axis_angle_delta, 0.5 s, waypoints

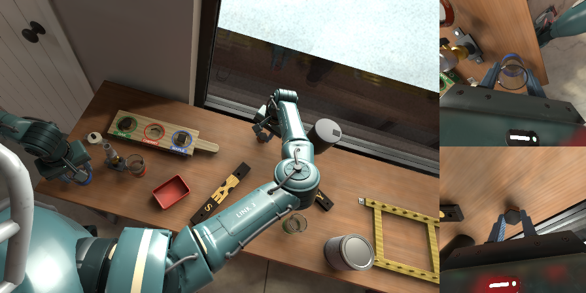R 511 -519 28, -1 -1 -100, 56 83 -1, 32. L 302 55 57, -1 0 -100, -64 77 1, 53. Base. Camera 65 -270 783, 45 -11 -89, 4 -99 14

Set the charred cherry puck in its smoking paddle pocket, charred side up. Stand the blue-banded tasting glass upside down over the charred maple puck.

right position: 0.0 0.8 2.8; rotation: 0.03 0.18 0.98 0.3; gripper: 2.9
left position: 0.0 0.0 0.6; rotation: -0.21 -0.98 0.05 0.1; gripper: 5.1
base: 0.0 0.0 0.0
